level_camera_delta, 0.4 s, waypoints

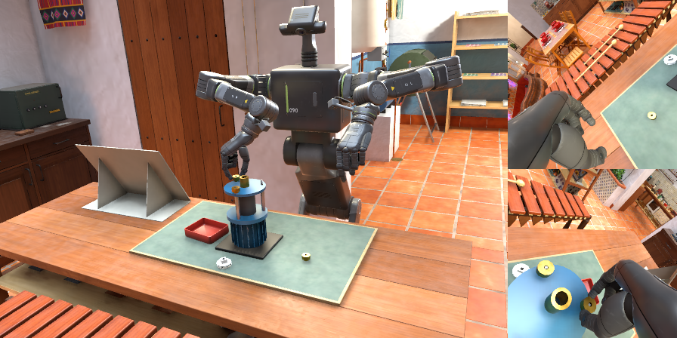R -89 447 1221, 0 100 0, -99 0 -17, 9, tips 16 30 124, 15 64 125, 6 43 70, -10 40 62, -21 40 55. L 225 405 1058, 0 100 0, 60 0 80, 21, tips 14 -22 124, 15 -73 126, 6 -43 73, -10 -41 66, -21 -39 59. Base. Camera 1519, -2 33 94, 100 7 0

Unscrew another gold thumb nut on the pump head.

R499500500500394499491t498510498i502489497m500500495r500501496l500501497 L500500500500500500499t500500500i500501500m500500500r500500500l500500500 B500500500
